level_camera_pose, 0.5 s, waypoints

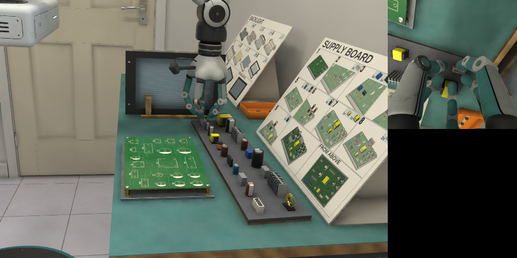R 50 320 966, -1 100 -1, 41 1 91, 34, tips 0 -25 147, 24 -8 146, 15 20 146, -15 20 146, -24 -8 146. Base. Camera 376, 2 36 93, 100 -7 0
R512580492499600499541501591034t500500500i500500500m500500500r500500500l500500500 B500500500

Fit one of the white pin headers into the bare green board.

R513581494500600500541500591034
